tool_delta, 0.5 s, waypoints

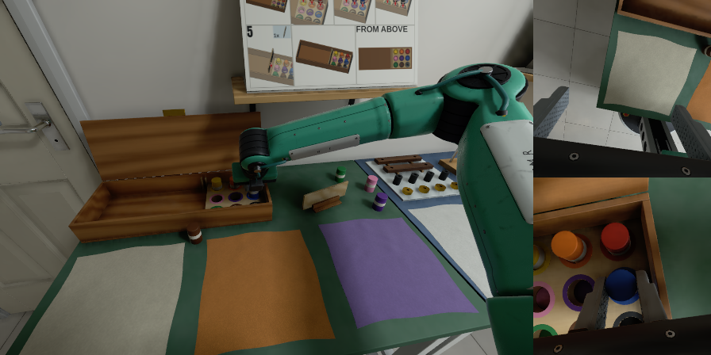R -39 400 504, -8 86 50, 99 0 16, 30. L -425 105 259, 0 100 0, 98 0 21, 110. Base. Head -12 36. Camera 462, 0 59 81, 100 0 0

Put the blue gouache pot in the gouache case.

R492500513501500498470 L500501500 B500500500 E501500
